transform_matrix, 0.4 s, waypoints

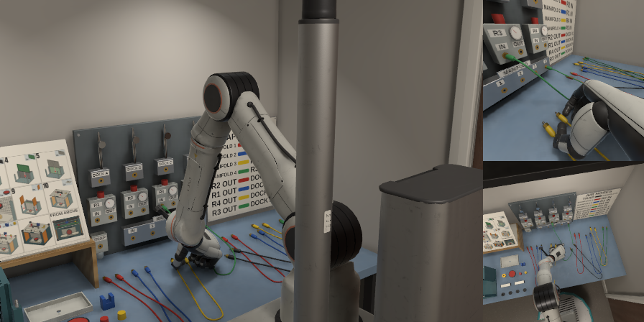R 701 -103 -2, 53 9 -84, 15 -99 0, 6, tips 25 46 154, 25 86 156, 9 61 105, -14 57 94, -30 56 85. Base. Camera -507 652 689, 75 -61 -25, -63 -77 -1
matrix: 0.831 0.154 0.534 0.701 0.127 -0.988 0.087 -0.103 0.541 -0.004 -0.841 -0.002; gripper: 0.006; thumb: 0.025 0.046 0.154; index: 0.025 0.086 0.156; middle: 0.009 0.061 0.105; ring: -0.014 0.057 0.094; little: -0.030 0.056 0.085
base: 0.000 0.000 0.000

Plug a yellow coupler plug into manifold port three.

matrix: 0.832 0.152 0.534 0.701 0.126 -0.988 0.086 -0.103 0.541 -0.004 -0.841 -0.002; gripper: 0.000; thumb: 0.024 0.051 0.154; index: 0.026 0.078 0.156; middle: 0.009 0.062 0.104; little: -0.030 0.056 0.084
